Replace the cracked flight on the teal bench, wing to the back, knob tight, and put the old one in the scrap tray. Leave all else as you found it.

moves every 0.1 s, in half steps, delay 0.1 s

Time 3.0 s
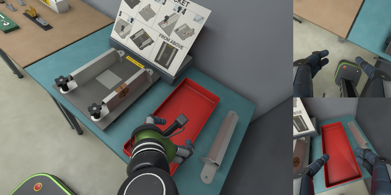C555 R531599289556568548566500425064t500459646i512540647m488540647e435568211 L361614367516596525594493468066t500542646i512459647m488459647e339568275

Rt500514497i500488498m500488498 L655478415515534489500t500485497i500513498m500513498
Rt500495500i500503500m500503500 L655476415515532489500t500504500i500498500m500498500
R497498497 L655474415517532488500t500505501
L656474417516534486500
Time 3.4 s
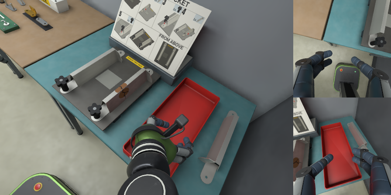C555 R532599289556567549566500425050t500467644i512534646m488534646e435568211 L388610353525592529586492449050t500533644i512466646m488466646e338568263

L655474420515534487500
L655474420515534487500
L657472419515534489500
L657472419515534489500
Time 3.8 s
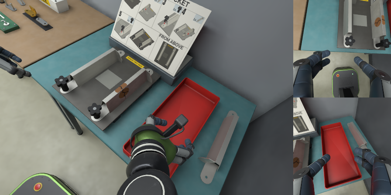C555 R531599289556567549566500425059t500462645i512538646m488538646e434568211 L415606340537587532574493433059t500539646i512462646m488462646e334568261

L658472418515534489500
L658472418515534487500
L655474420515534489500
L649474422515532489500
